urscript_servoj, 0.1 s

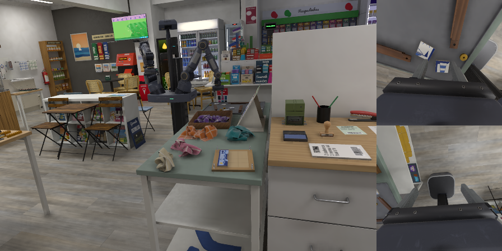R joints -46 36 -18 83 -7 74 34, 446 5 306, 0 0 -100, 0 -100 0, 110. L joints 77 13 -21 126 19 23 -96, 31 500 80, 0 0 -100, 29 -96 0, 57. Torso joints 558. Base. Camera 2539 1057 576, -90 -32 -28, -31 95 -8
servoj([-0.8112, 0.6201, -0.3108, 1.4419, -0.1249, 1.2897, 0.5851]) # right
rq_move(0) # right
servoj([1.3515, 0.2347, -0.3635, 2.1919, 0.3282, 0.3965, -1.6758]) # left
rq_move(123) # left
set_torso([0.558])
set_base([0.000, 0.000, 0.0000])

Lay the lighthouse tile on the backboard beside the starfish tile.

servoj([-0.8111, 0.6193, -0.3110, 1.4428, -0.1252, 1.2888, 0.5848]) # right
servoj([1.5586, 0.2773, -0.2577, 2.2459, 0.4871, 0.3159, -1.9379]) # left
set_base([0.000, 0.000, 0.0001])
